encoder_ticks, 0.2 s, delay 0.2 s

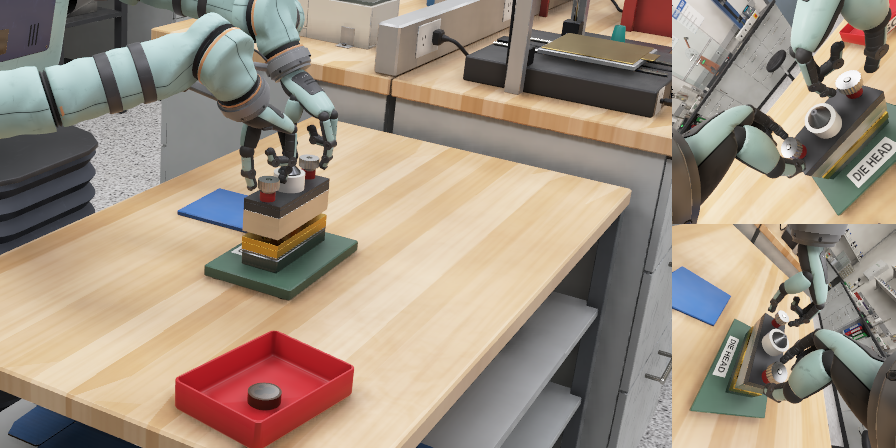R joints 78 42 -45 78 110 -84 3, 608 -77 141, -1 0 -100, 40 92 0, 22, tips 13 15 104, 13 63 105, 6 36 61. L joints 84 35 -56 90 78 -101 92, 609 35 140, -1 0 -100, -99 11 1, 22, tips 13 -15 105, 13 -63 105, 5 -36 62. Torso joints 190. Base. Camera 1242 -1230 619, -39 84 -38, 89 45 8
2933,2523,1540,2936,3299,1090,2084,22,13,15,104,13,63,105,6,36,61,3005,2451,1415,3071,2940,897,3090,22,13,-15,105,13,-63,105,5,-36,62,190,0,0,2048

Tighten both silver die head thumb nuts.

2949,2490,1558,2852,3405,1009,1918,22,12,16,104,13,63,106,5,36,62,3049,2408,1368,3036,2979,738,3381,22,13,-15,105,13,-64,105,5,-36,63,190,0,0,2048
